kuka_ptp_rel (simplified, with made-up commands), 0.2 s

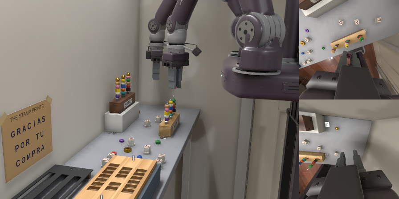R joints 22 28 26 93 0 33 -34, 431 -339 161, 0 0 -100, 21 -98 0, 26. L joints -48 19 35 92 0 34 11, 318 -92 174, 0 1 -100, -61 -79 -1, 17. Torso joints 766. Base. Camera 183 1201 424, 17 -96 -23, -98 -18 2

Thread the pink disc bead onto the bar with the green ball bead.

R: PTP_REL {A1 -0.06, A2 -0.05, A3 0.01, A4 0.05, A5 -0.04, A6 -0.02, A7 0.09}
L: PTP_REL {A1 -2.62, A2 5.20, A3 -2.60, A4 -6.22, A5 0.01, A6 3.60, A7 2.62}
L: GRIP(13.5)
